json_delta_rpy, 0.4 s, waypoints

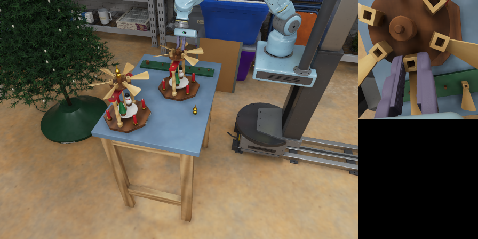R 565 363 978, 0 49 -87, 100 -2 -2, 14. Base. Camera 261 1422 1580, 20 -68 -71, -96 -27 -2

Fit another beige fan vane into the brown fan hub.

{"arm": {"position": {"x": -0.4, "y": 0.6, "z": -0.1}, "rotation": {"roll": -0.6, "pitch": -0.1, "yaw": 0.0}, "grip": 0.34}, "base": {"forward": -0.2, "left": 0.0, "turn_left": 0.0}}
